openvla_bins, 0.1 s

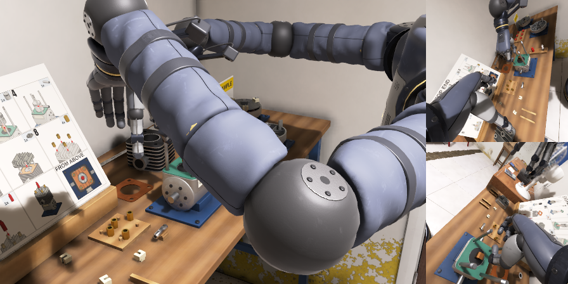R -75 -5 972, 3 90 43, -46 39 -80, 16, tips 17 25 107, 17 68 108, 6 44 68, -10 41 58, -22 40 53. L -123 -12 712, 1 90 43, 28 40 -87, 96, tips 15 12 123, 21 -106 124, 4 -106 125, -13 -107 122, -28 -104 102. Base. Camera 1380, -1 -91 -42

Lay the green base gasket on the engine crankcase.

128 128 128 128 128 128 43 128 128 128 128 128 127 128 128 129 129 126 130 128 128 128 128 128 128 128 128 128 255 128 128 128 128 128 128 128 128 128 128 128 128 128 128 128 128 128 128
